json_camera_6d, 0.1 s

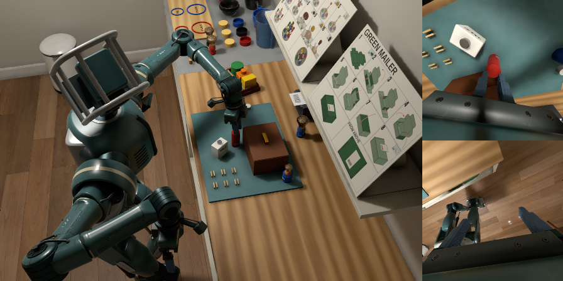R -101 291 1276, 4 69 73, -4 73 -68, 110. L 101 -44 1817, 14 71 69, 35 -69 63, 21. Base. Camera 2242, -4 -69 -73
{"right": {"position": [-0.101, 0.291, 1.276], "rotation": [0.998, 0.005, -0.056, -0.042, 0.728, -0.685], "gripper": 0.110}, "left": {"position": [0.101, -0.044, 1.817], "rotation": [-0.926, -0.153, 0.346, 0.350, -0.692, 0.631], "gripper": 0.021}, "base": [0.000, 0.000, 0.000]}

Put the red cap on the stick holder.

{"right": {"position": [-0.101, 0.291, 1.276], "rotation": [0.998, 0.005, -0.056, -0.041, 0.728, -0.685], "gripper": 0.110}, "left": {"position": [0.101, -0.044, 1.817], "rotation": [-0.926, -0.153, 0.346, 0.350, -0.692, 0.631], "gripper": 0.014}, "base": [0.000, 0.000, 0.000]}
